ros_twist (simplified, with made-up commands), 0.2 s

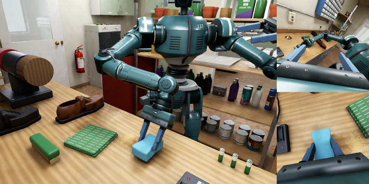R 555 -251 948, 35 -37 -86, -71 -70 1, 49. L 443 100 1297, -21 -96 -20, -96 17 22, 110. Camera 1073 -333 1344, -92 8 -37, 9 100 1

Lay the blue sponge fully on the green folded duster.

right_twist: {linear: {x: 0.004, y: -0.001, z: 0.051}, angular: {x: -0.01, y: 0.01, z: 0.00}}
right_gripper: {position: 0.046}
left_twist: {linear: {x: 0.000, y: -0.001, z: 0.000}, angular: {x: 0.00, y: 0.00, z: 0.00}}
left_gripper: {position: 0.110}
